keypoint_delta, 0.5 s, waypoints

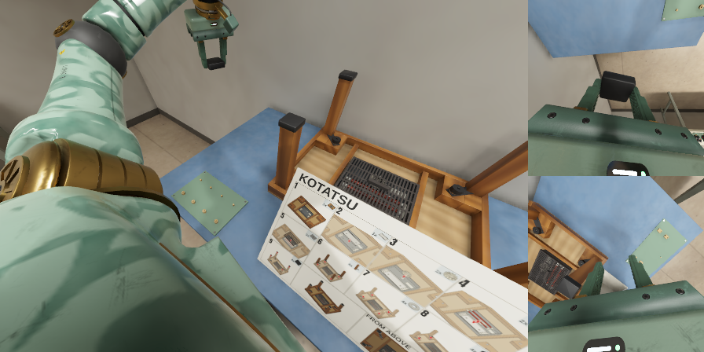R 582 191 -79, 18 98 10, 22 6 -97, 45. L -154 186 618, -16 95 26, -85 0 -53, 50. Base. Head 48 50. Camera 547, 0 77 64, 100 0 0

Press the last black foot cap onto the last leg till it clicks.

R499499500 L498500500509500506492500495 B509460431
